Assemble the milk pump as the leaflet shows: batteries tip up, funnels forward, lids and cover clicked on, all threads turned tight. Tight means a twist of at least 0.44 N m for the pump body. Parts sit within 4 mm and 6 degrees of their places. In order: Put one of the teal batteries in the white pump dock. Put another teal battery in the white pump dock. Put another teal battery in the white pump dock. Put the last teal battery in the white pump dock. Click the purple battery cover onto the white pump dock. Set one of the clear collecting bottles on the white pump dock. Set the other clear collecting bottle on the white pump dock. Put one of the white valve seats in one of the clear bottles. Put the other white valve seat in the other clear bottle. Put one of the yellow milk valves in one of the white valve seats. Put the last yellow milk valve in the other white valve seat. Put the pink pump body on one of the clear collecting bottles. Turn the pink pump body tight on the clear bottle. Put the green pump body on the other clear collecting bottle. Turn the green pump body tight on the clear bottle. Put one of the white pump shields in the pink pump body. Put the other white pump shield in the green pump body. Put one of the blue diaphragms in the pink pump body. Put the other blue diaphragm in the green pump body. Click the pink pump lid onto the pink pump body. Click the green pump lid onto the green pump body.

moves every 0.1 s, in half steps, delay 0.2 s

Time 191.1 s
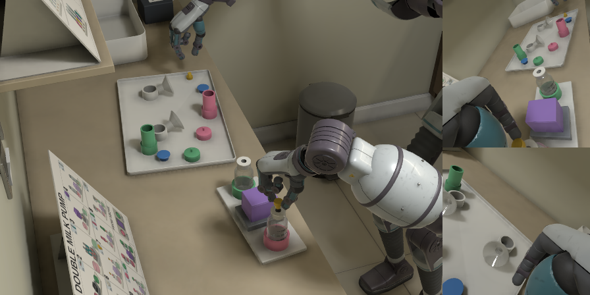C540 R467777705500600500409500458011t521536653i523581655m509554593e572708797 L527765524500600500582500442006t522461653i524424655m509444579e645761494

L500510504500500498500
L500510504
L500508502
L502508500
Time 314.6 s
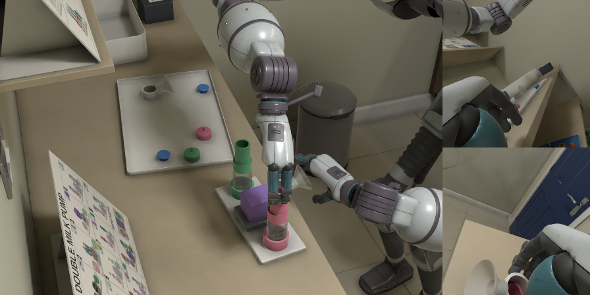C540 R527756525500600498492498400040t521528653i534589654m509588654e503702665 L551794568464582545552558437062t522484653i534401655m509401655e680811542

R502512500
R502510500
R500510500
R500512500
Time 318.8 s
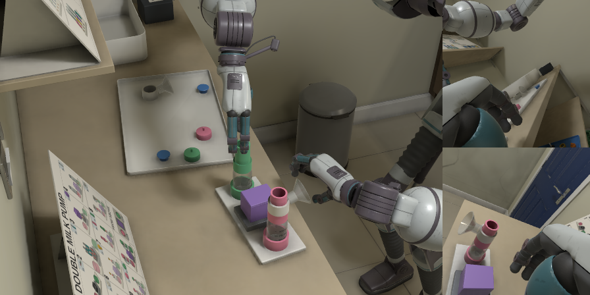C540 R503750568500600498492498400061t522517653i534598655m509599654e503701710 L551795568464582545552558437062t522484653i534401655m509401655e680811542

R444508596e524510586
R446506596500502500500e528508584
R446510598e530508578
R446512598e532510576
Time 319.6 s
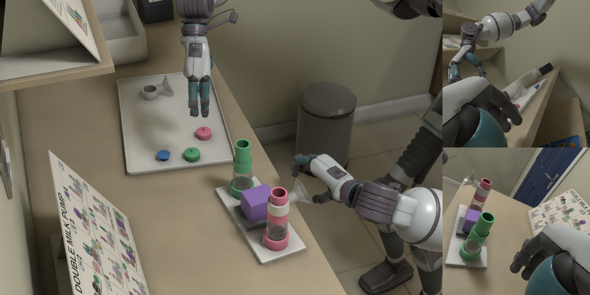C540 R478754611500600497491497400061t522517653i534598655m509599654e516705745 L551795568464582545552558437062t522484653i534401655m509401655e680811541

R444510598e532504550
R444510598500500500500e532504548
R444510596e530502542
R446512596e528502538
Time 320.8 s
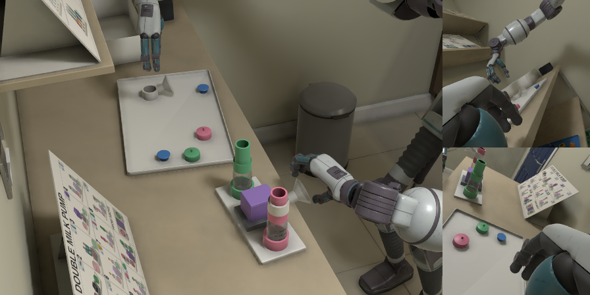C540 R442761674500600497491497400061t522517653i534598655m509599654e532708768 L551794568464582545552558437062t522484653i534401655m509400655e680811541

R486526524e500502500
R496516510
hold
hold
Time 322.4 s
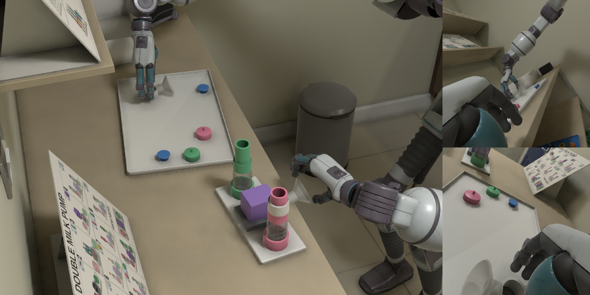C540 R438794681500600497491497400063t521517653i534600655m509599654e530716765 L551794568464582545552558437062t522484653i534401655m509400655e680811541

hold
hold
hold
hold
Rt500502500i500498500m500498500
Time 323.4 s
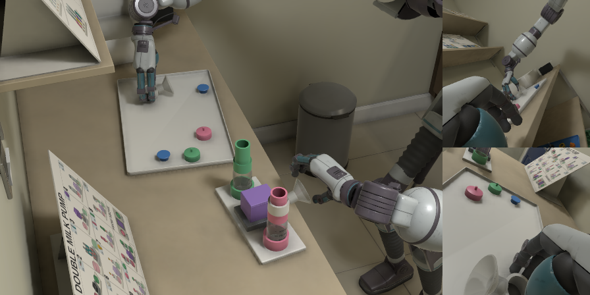C540 R438796681500600497491497400046t522525653i534591655m509592655e530716765 L551794568464582545552558437062t522484653i534401655m509400655e680811542

Rt501516496i499493498m500493497
Rt502524495i499487498m500488497
R500496500t502521495
R504478494t502521495i499488498m500489498
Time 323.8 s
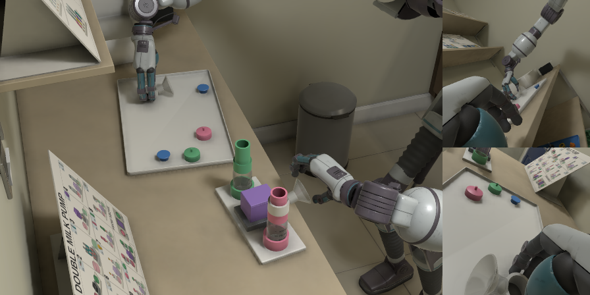C540 R438796681500600497491497400040t522529653i534590654m509589654e530716765 L551794568464582545552558437062t522484653i534401655m509400655e680811542

R510458484
R526448458500498500500m499489497
R542450434
R552458420502496500500
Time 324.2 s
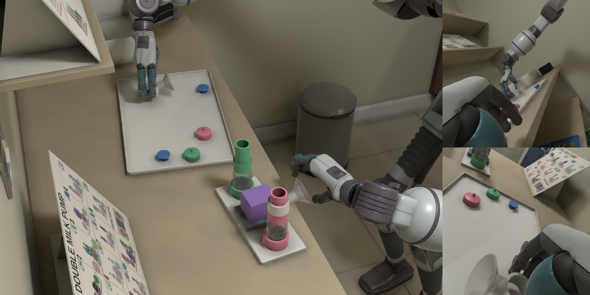C540 R440789676500600497491497400039t522529653i534589655m509589654e530714766 L550794569464582545552558437062t522484653i534401655m509400655e680811541

R552462416500496500500e494486494
R552464416500496500500e488484488
R552466416500496500500
R554468416498496498500
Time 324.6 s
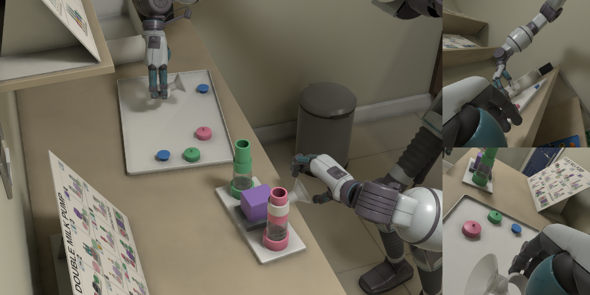C540 R452780658499600498494498400039t522529653i534589655m508588654e529711764 L550794568464582545552558437062t522484653i534401655m509400655e680811541

R554466414498496498500
R554468416500496500500
R554468414500496500500e476490468
R552468416498496500500e474488464
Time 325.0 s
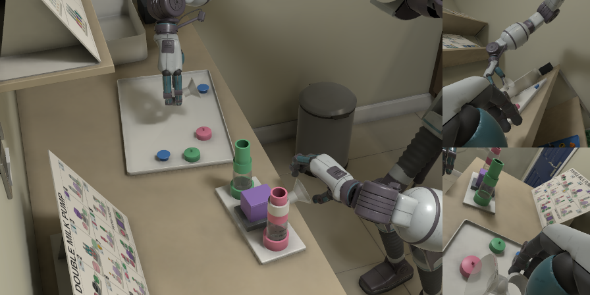C540 R463773640500600498497498400039t522529653i534589655m508588654e525711760 L551794568464582545552558437062t522484653i534401655m509400655e680811541

R552466416498496500500e474490462
R554470416500496500500e472494458
R554466414498496500500e472490456
R554470416498496498500
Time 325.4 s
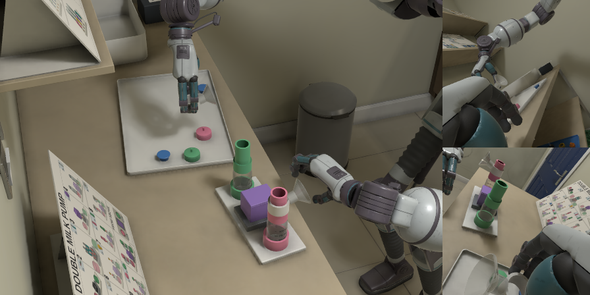C540 R475766621499600497500497400039t522529653i534589655m508588654e519709751 L551794568464582545552558437062t522484653i534401655m509400655e680811542

R552466416500496500500
R554468416500496500500
R552466414498496500500e470484436
R552468416498496500500e472480436
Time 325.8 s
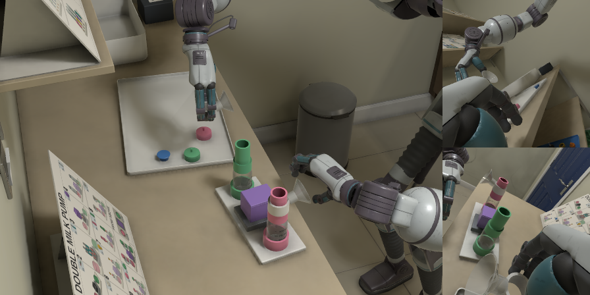C540 R487759603500600497503497400039t522529653i534589655m508588654e513707740 L551794568464582545552558437062t522484653i534401655m509400655e680811542

R554466416500496500500e472480428
R554468416500496500500e474484426
R552470416498496500500e476486424
R548478422e480488426
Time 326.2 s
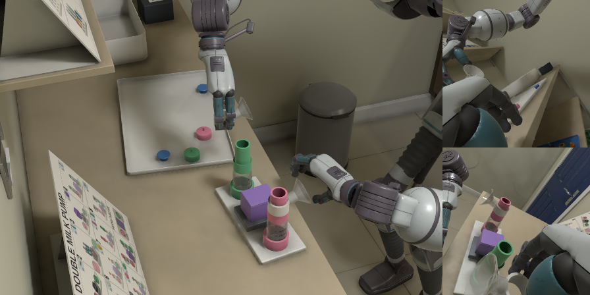C540 R499751584500600497506497400039t522529653i534589655m508588654e507703725 L551794568464582545552558437062t522484653i534401655m509400655e680811542

R544486430500498500500e484488434
R530500452498498500500
R516520476498498500500
R504518494
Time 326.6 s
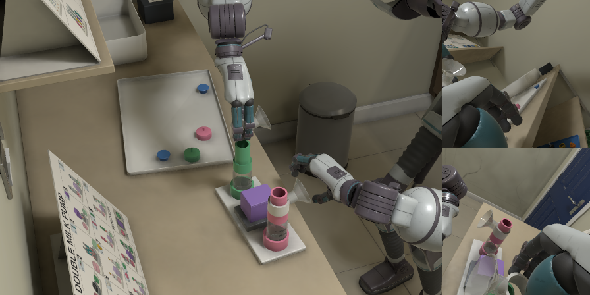C540 R508749569500600497508497400039t522529653i534589655m508588654e503701711 L551794568464582545552558437062t522484653i534401655m509401655e680811541

hold
hold
hold
Rt500521495m500489497
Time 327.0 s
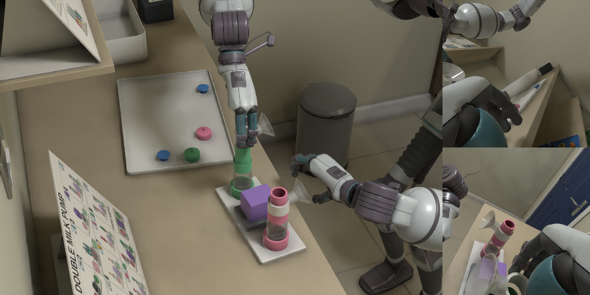C540 R508751569500600496508496400039t522529653i534589655m508588654e503702710 L550794569464582545552558437062t522484653i534401655m509400655e680811541

R498502500500498500500
R496506500
R496506500502498498500
R496506500502496498500
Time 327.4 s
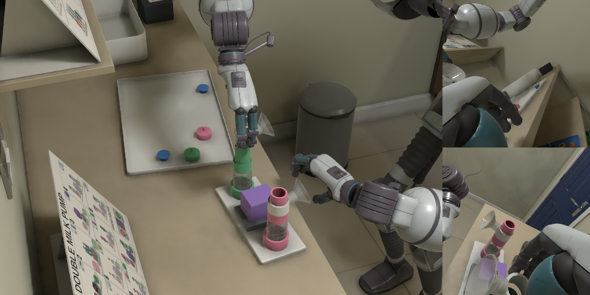C540 R508752568500600496509496400039t521529653i534589655m509588654e503703710 L551794568464582545552558437062t522484653i534401655m509400655e680811541

R498508500
R498510500t502520496m500490497
R500510500
R500512500
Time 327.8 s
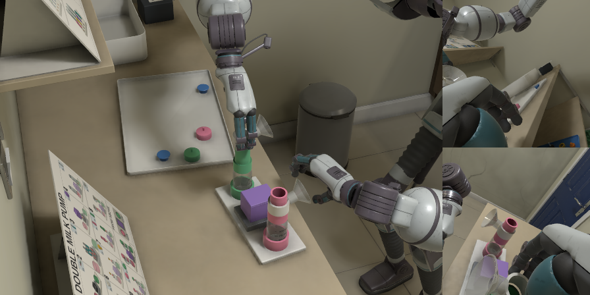C540 R507753569501600497511497401039t521529653i534589655m509588654e503704710 L551794568464582545552558437062t522484653i534401655m509400655e680811541

R500512500t502519496i498490498
R500512500t501518496i498491498m500491497
R500510500t501517496
R500510502m500492497
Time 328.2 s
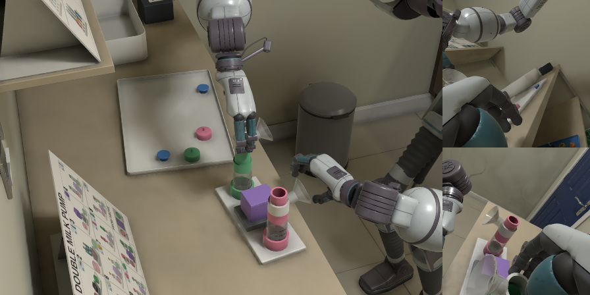C540 R507756568501600497511497401040t521528653i534589655m509588654e503705710 L551794568464582545552558437062t522484653i534401655m509400655e680811541

R500510500
R500512500t501518496
R500512500t502519496i499490498m500491498e500498500
R500512500t502520495
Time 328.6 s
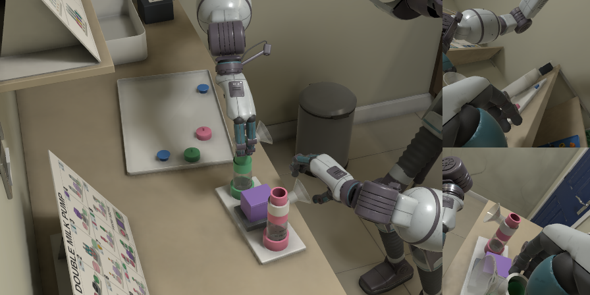C540 R507758569501600497511497401040t521528653i533588655m509588654e503706710 L551794568464582545552558437062t522484653i534401655m509400655e680811541

R500510500
R500510500
R500510500
R500510500
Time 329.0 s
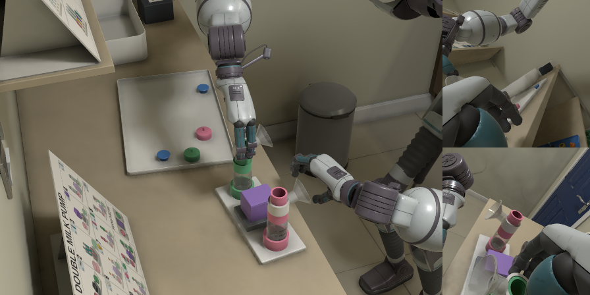C540 R507761569501600497511497401040t521529653i534589655m509588654e503706710 L551794568464582545552558437062t522484653i534401655m509400655e680811541

R502512500
R502512500
R500512500t501519496m500491497
R500510500
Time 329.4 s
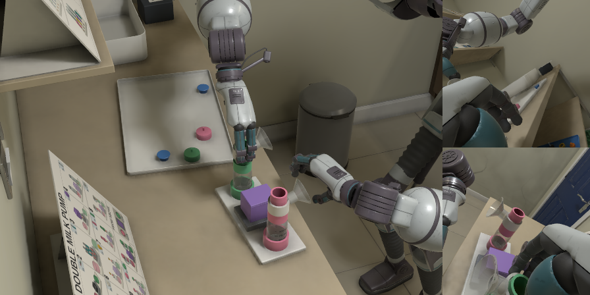C540 R508763569501600497511497401040t521529653i534589655m509588654e503708710 L551794568464582545552558437062t522484653i534401655m509400655e680811541

R500510500
R500510500
hold
hold
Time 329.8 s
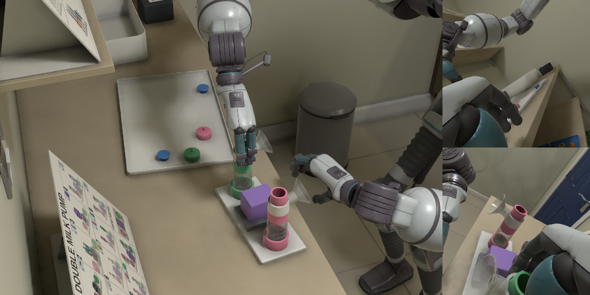C540 R508766569501600497511497401040t521528653i534588655m509588654e503709710 L551794568464582545552558437062t522484653i534401655m509400655e680811541

hold
Rt501509498i499495499m500495499
Rt499500500i500499500m500499500
Rt500499500i500501500m500501500
hold
Rt501500500i500502500m500501500
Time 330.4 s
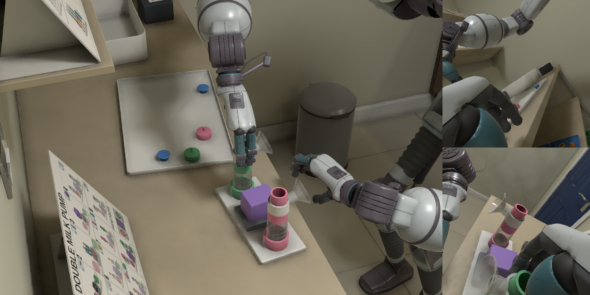C540 R508766569501600497511497401042t521526653i534589655m509589654e503709710 L551794568464582545552558437062t522484653i534401655m509401655e680811541

Rm500501500
Rt500495500i500505500m500505500
Rt500491500i500508500m500510500
hold
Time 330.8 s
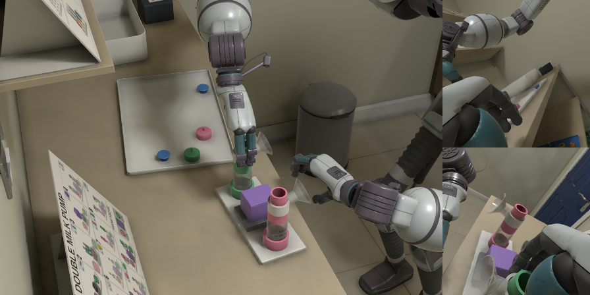C540 R508766569501600497511497401045t522526653i534591655m509590654e503709710 L551794568464582545552558437062t522484653i534401655m509400655e680811541

Rt500495500i500503500m500504500
Rt500499500
Rm500499500
R500488500
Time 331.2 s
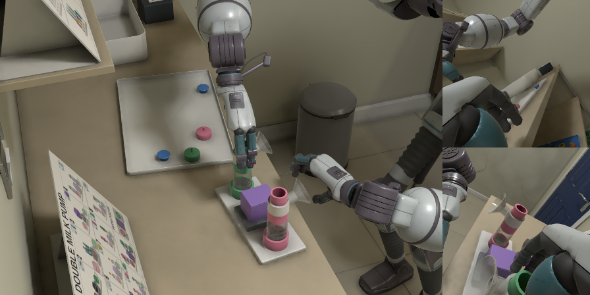C540 R508766569501600497511497401061t521517653i534598655m509599654e503709710 L551794568464582545552558437062t522484653i534401655m509400655e680811541

R500466500
R494438504500502500500e500468504
R484420510500506500500e502458512
R464432524500514500500e506466528
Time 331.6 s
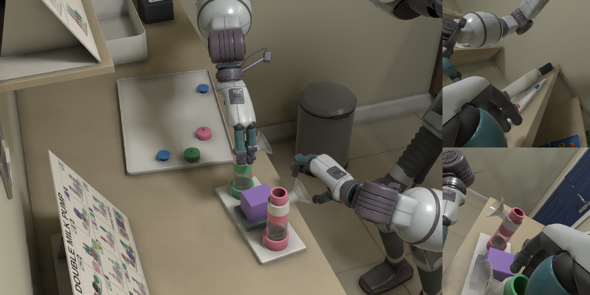C540 R507759569501600497510497401060t521518653i534598655m509599654e503706710 L550795568464582545552558437062t522484653i534401655m509401655e680811541

R440468542500524500500e510482542
R422506554500530500500e512498550
R418528556500530500500e512506548
R420538554502530500500
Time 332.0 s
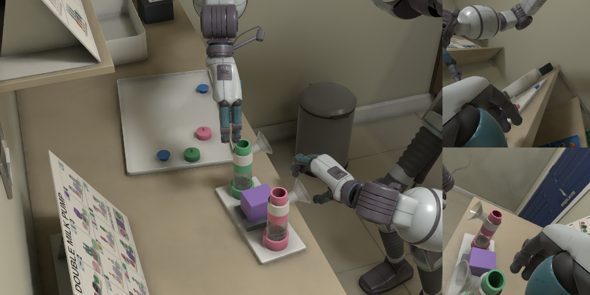C540 R495750577501600497494497400060t521518653i534598655m509599654e505701718 L551794568464582545552558437062t522484653i534401655m509400655e680811542

R422540552502530502500
R424544550500530502500
R424546552500530502500e512512532
R424546552500528502500e512508530
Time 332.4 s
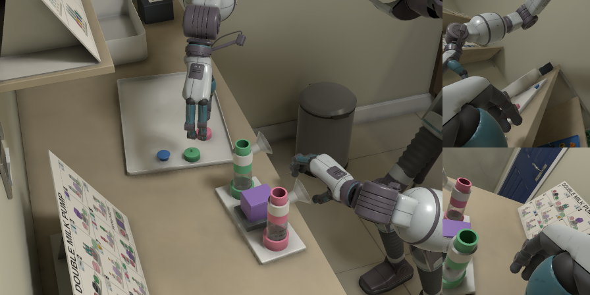C540 R478759588500600497472497404060t521518653i534598655m509599654e508705727 L551794568464582545552558437062t522484653i534401655m509401655e680811541

R424546552500528502500e510512524
R428550550500528502500e508516520
R432548546500526502500
R446546536500522502500
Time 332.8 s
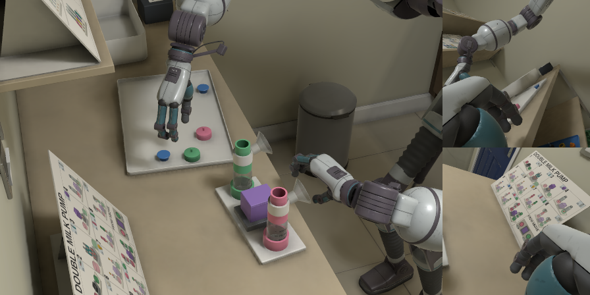C540 R462769599500600497452497412060t521518653i534598655m509598654e510707733 L551795569464582545552558437062t522484653i534401655m509401655e680811542

R464542524500514502500
R484534512500506502500
hold
hold
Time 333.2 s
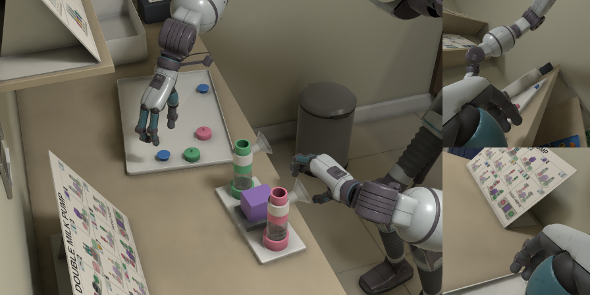C540 R453779605499600497442497418060t521518653i534598655m509598654e511711735 L550794568464582545552558437062t522484653i534401655m509400655e680811542

hold
hold
R502522500t500504500i500496500m500497500
R504544500t500505500i500495500m500495500
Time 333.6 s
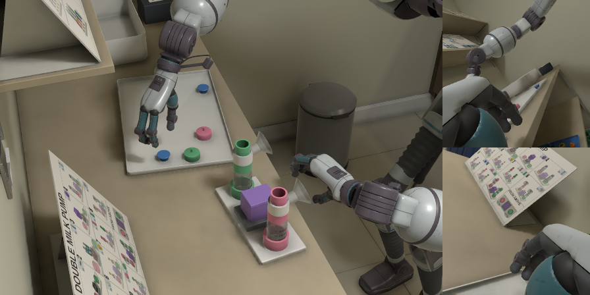C540 R453779605498600497442497418060t521518653i534598655m509598654e511711735 L551794568464582545552558437062t522484653i534401655m509400655e680811541

R504566500t500505500m500495500e498518492
R502572500m500499500
R502560500t500510498i499495499m500496499
R502536502t500500499i500499500m500499500
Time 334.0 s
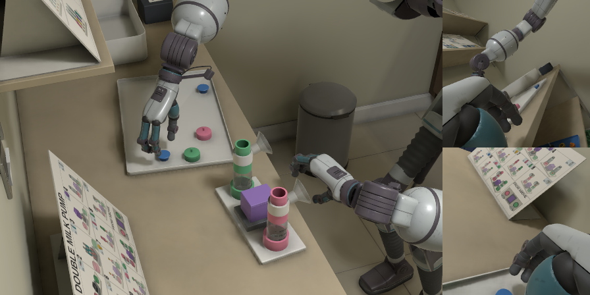C540 R454791605498600497443497418051t522522653i534593655m509594654e511715734 L551794568464582545552558437062t522484653i534401655m509400655e680811542

R500512500t500499500
hold
Ri500501500
R500500500
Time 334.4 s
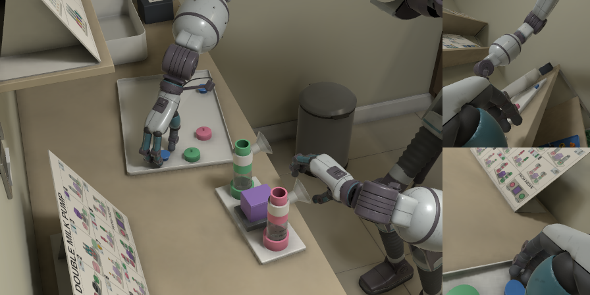C540 R454796605498600497443497418048t521524653i534592655m509592654e511717733 L551794568464582545552558437062t522484653i534401655m509400655e680811542

Rt500501500i500498500m500499500
Rt500505500i500494500m500495500
Rt500508500i500491500m500492500
Rt500511500i500494500m500490500
Rt500504500i500494500m500495500
Rt500499500i500496500m500499500
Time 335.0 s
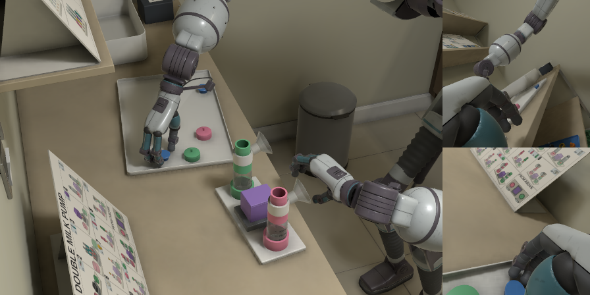C540 R454796605498600497443497418036t521529653i534585655m509586654e511717733 L551794568464582545552558437062t522484653i534401655m509400655e680811542

Rt500501499i500498499m500499499
Rt500505499m500498499
Rt500504500i500501500m500499500
Rt500504500i500499500m500498500
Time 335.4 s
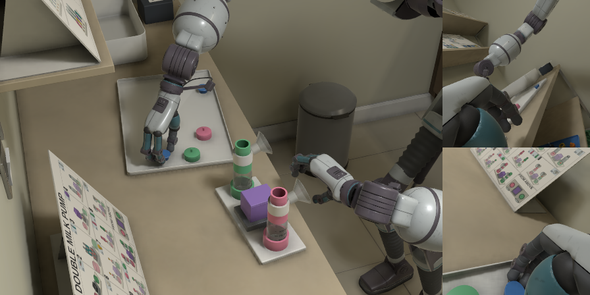C540 R454796605498600497443497418032t521530653i534582654m509584654e511717733 L551794568464582545552558437062t522484653i534401655m509401655e680811542

hold
Rt500505499i499496499m500497499
Rm500497499
R500496500
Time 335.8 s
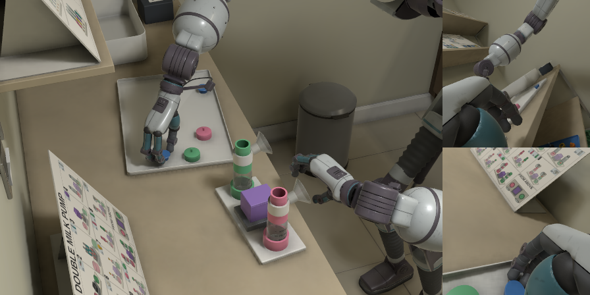C540 R454796605498600497443497418031t521532653i534583655m509584655e511717733 L551794568464582545552558437062t522484653i534401655m509401655e680811542

R500474500
R504448496
R520426478500496500500e496466498
R538418458502492500500
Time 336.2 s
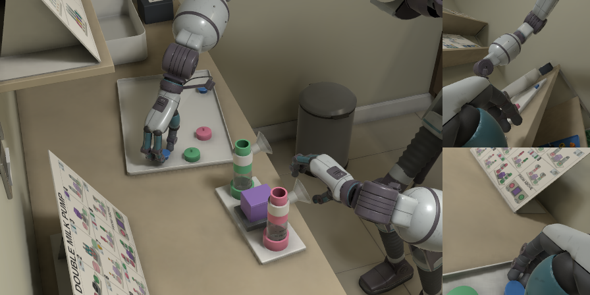C540 R454792605498600497443497418031t521532653i534582654m509583654e511715734 L550795568464582545552558437062t522484653i534401655m509401655e680811542

R552422440502490500500t501505499i500498500m500497499
R560436430500488500500
R564444426500486500500e484478458
R566446426500486498500e482474448
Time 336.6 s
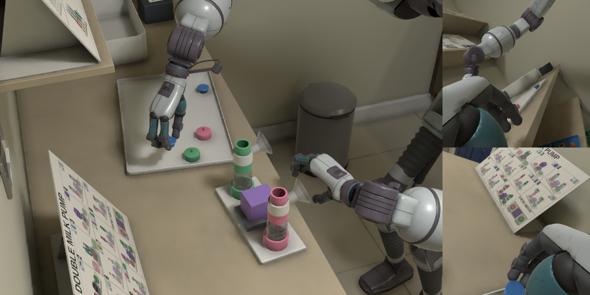C540 R463776595498600497448497415031t521532653i534582655m509583654e508710729 L551794568464582545552558437062t522484653i534401655m509401655e680811542

R566448426500486498500e484478448
R568450424500486500500e484480442
R566448424500486500500e486478442
R568452426500486498500e486480434
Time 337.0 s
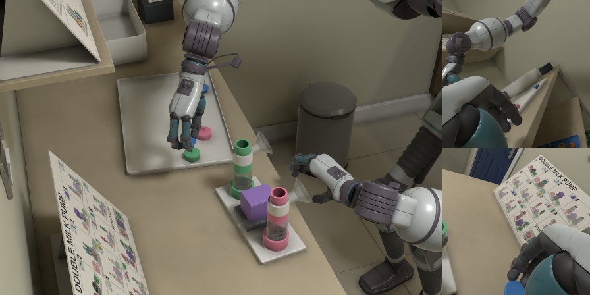C540 R477764579499600497457497410031t522532653i534582655m509583654e505704717 L551794568464582545552558437062t522484653i534401655m509400655e680811542

R568450426500486500500e488476434
R568452424500486500500e490476432
R566446424498486500500e492476428
R566450424500486498500e496474426
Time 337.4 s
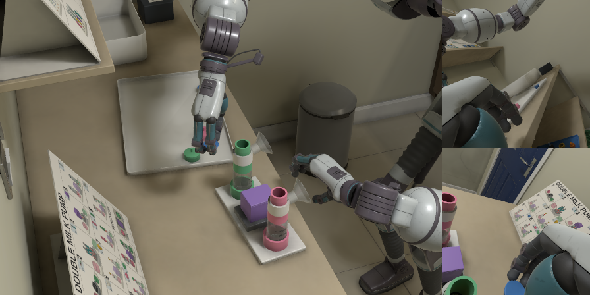C540 R492753563499600498467497406031t522532653i534582655m509583654e502699703 L551795568464582545552558437062t522484653i534401655m509401655e680811541

R566452426500486498500e498476424
R566446424498486500500e502468420
R570462426500484500500t500506499i500497499
R570456422498484500500t500505499
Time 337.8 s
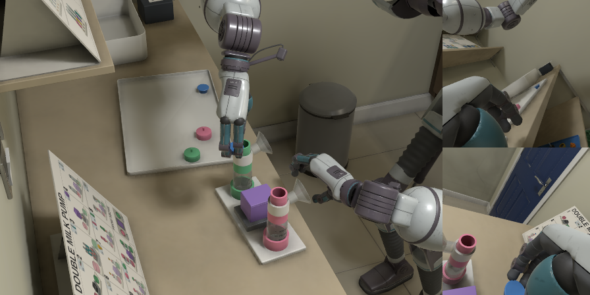C540 R507742546500600497477497403031t522532653i534582655m509583654e501694686 L551795568464582545552558437062t522484653i534401655m509401655e680811542

R570484422500486500500
R564510426500488500500i499498500e510500420
R542546450498492500500e506516450
R520572480498496500500e500534482
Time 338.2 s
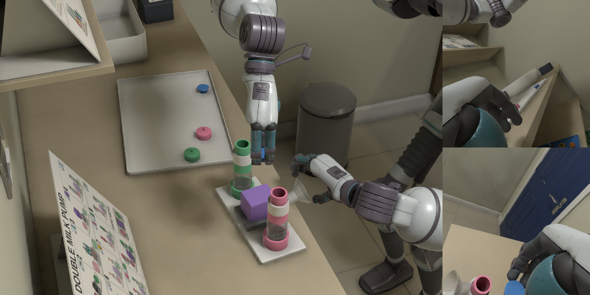C540 R522736530500600498488498401031t522532653i534582654m509583654e503691668 L551794568464582545552558437062t522484653i534401655m509401655e680811542

R504568498t500506499
R498552502t500505499
R498526502
R502510500
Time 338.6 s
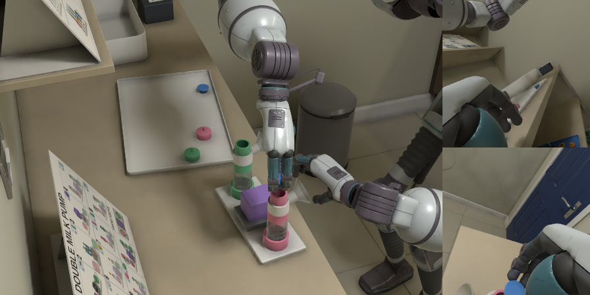C540 R526749525500600497490497400031t522532653i534582655m509583654e503698665 L550794568464582545552558437062t522484653i534401655m509401655e680811541

R502500500
hold
hold
R500502500502500500500
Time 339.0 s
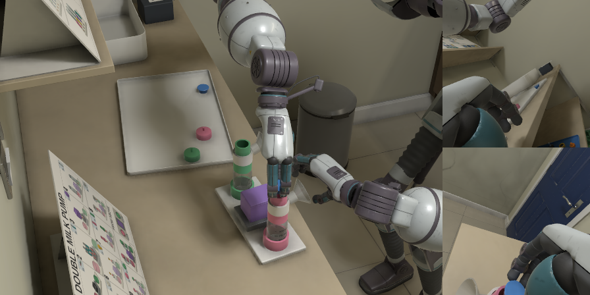C540 R527751525500600497490497401031t521532653i534582655m509583654e503699665 L551794568464582545552558437062t522484653i534401655m509401655e680811541

R502506498502500498500
R506506498
R506506498502500498500
R502508500
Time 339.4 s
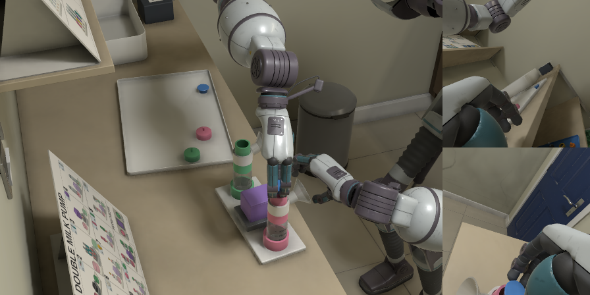C540 R527752525501600498490498400031t521532653i534582655m509583654e503699665 L551794568464582545552558437062t522484653i534401655m509401655e680811542

R500510500
R500512500
R500512500
R500512500
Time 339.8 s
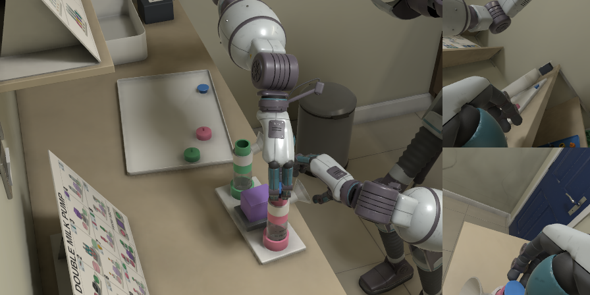C540 R527754525501600498490499400031t521532653i534582655m509583654e503700664 L551794568464582545552558437062t522484653i534401655m509401655e680811542

R500510500
hold
hold
hold
